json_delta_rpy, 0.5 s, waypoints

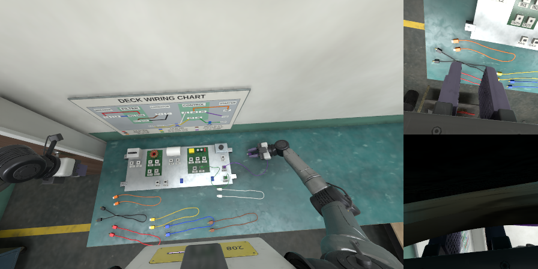R 390 -324 22, 1 85 -53, -100 1 0, 28. L 300 450 337, 0 0 -100, 0 -100 0, 24. Base. Head -4 69. Camera 216 -4 852, 36 -2 -93, -6 -100 0

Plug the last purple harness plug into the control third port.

{"right": {"position": {"x": -0.1, "y": 0.1, "z": -2.9}, "rotation": {"roll": -0.5, "pitch": 0.0, "yaw": 0.0}, "grip": 0.00}, "left": {"position": {"x": 0.3, "y": 0.2, "z": 0.6}}, "base": {"forward": 0.0, "left": 0.2, "turn_left": 0.0}}
